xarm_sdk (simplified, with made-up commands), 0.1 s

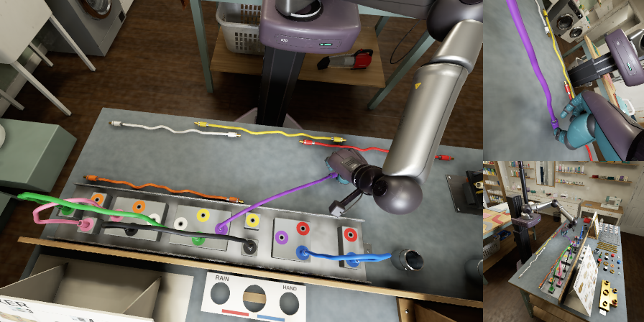R 479 164 905, -16 23 -96, -82 -57 0, 11, tips 15 28 124, 15 66 125, 6 44 74, -10 40 67, -21 39 60. Base. Camera 748 -84 1506, -41 -5 -91, -12 99 1
arm.set_servo_cartesian([479.2, 164.4, 904.8, 179.9, 16.3, -55.5])
arm.set_gripper_position(99)
arm.move_thumb(15.4, 28.5, 124.1)
arm.move_index(15.2, 65.6, 125.0)
arm.move_middle(6.3, 43.8, 73.8)
arm.move_ring(-9.7, 40.4, 66.6)
arm.move_little(-21.5, 39.0, 60.1)
base.move(0.0, 0.0, 0.0)

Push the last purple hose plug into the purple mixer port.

arm.set_servo_cartesian([479.7, 163.9, 888.0, 179.7, 15.9, -55.5])
arm.set_gripper_position(103)
arm.move_thumb(15.5, 28.2, 124.1)
arm.move_index(15.1, 66.1, 125.1)
arm.move_middle(6.2, 44.0, 74.3)
arm.move_little(-21.3, 39.1, 60.2)
base.move(0.0, 0.1, 0.0)
